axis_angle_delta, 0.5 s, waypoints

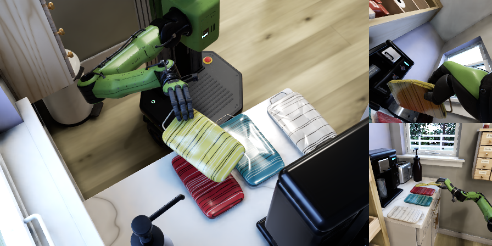R 490 -424 1032, 87 -46 -20, 17 -10 98, 12, tips 17 32 124, 22 59 126, 5 58 125, -12 55 122. Camera 1041 -864 2149, -41 32 -85, 67 74 -5

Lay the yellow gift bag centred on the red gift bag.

position: 0.3 0.0 -5.0; rotation: 0.47 0.70 -0.54 7.3; gripper: 0.1; thumb: 0.0 2.2 -0.7; index: -0.1 -1.4 -0.5; middle: 0.0 -0.6 -0.3; ring: 0.0 -0.5 -0.2
